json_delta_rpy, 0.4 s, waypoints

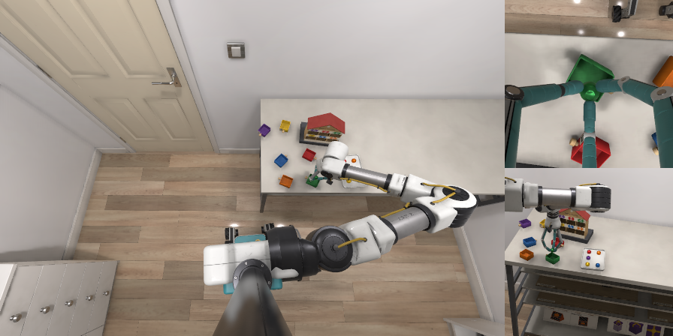R 362 -372 79, 0 0 -100, 55 84 0, 18, tips 0 -14 199, 13 9 199, -14 9 199. Base. Camera 29 -17 1153, 36 -3 -93, -9 -100 -1

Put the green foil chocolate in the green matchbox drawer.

{"arm": {"position": {"x": 0.8, "y": 0.0, "z": -37.3}, "grip": 0.02, "thumb": {"thumb_x": 0.0, "thumb_y": 6.0, "thumb_z": -1.0}, "index": {"index_x": -9.2, "index_y": -5.8, "index_z": -3.1}, "middle": {"middle_x": 9.2, "middle_y": -5.2, "middle_z": -3.1}}, "base": {"forward": 0.0, "left": 0.4, "turn_left": 0.0}}
